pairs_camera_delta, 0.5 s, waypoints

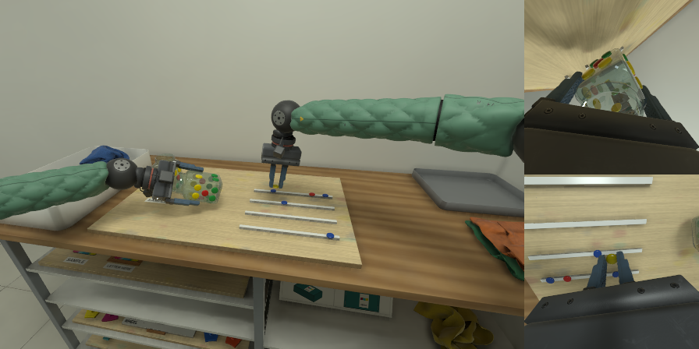R 44 28 739, -12 90 42, -99 -9 -8, 19. L -202 36 739, 89 18 41, 2 -93 37, 100. Camera 1264, 0 -89 -45

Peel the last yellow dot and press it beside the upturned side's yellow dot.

R: position x=-128 y=-37 z=-9 rotation rx=-0.5 ry=-10.8 rz=+2.3 grip=-19 | L: position x=-1 y=+0 z=-1 rotation rx=+0.1 ry=+0.1 rz=-0.2 grip=-10
